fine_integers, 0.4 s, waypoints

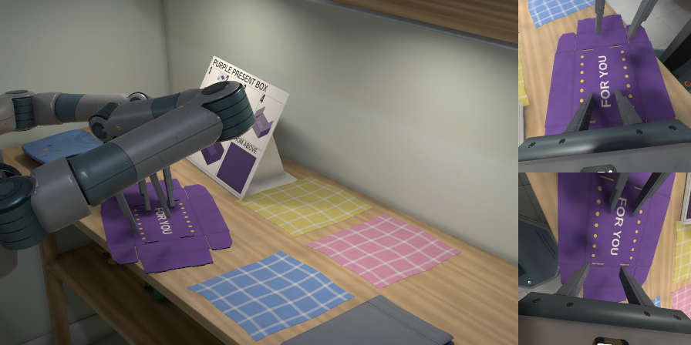R 472 -90 862, 23 -14 -96, 83 -50 27, 71. L 585 21 820, -26 -51 -82, -89 46 0, 50. Base. Camera -564 -1524 1754, 64 65 -41, 71 -71 -3
47236,-9013,86158,25251,14265,1950,7066,58455,2054,81968,13418,-22125,4251,4958,0,0,0

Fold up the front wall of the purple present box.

40389,-4504,85982,24335,13766,2602,6616,57403,2271,81576,13318,-22204,4164,4997,-1,-1,0
